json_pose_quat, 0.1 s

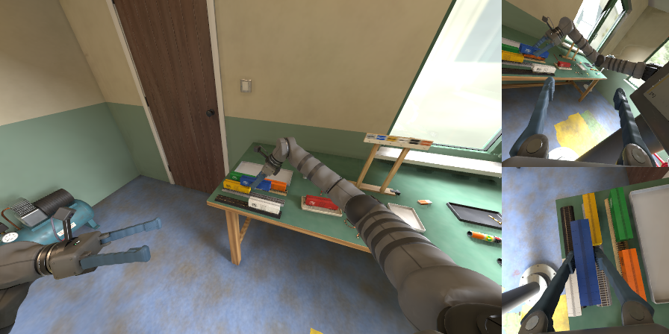R 708 -216 119, 29 41 -86, 81 -58 0, 34. L 408 147 269, 6 -100 -7, -91 -8 41, 124. Camera 105 -24 645, 79 -23 -56, -27 -96 0
{"right": {"position": [0.708, -0.216, 0.119], "rotation": [0.120, -0.858, -0.441, -0.233], "gripper": 0.034}, "left": {"position": [0.408, 0.147, 0.269], "rotation": [0.562, 0.625, -0.380, 0.387], "gripper": 0.124}}

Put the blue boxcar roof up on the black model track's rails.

{"right": {"position": [0.720, -0.150, 0.119], "rotation": [0.120, -0.858, -0.440, -0.235], "gripper": 0.028}}
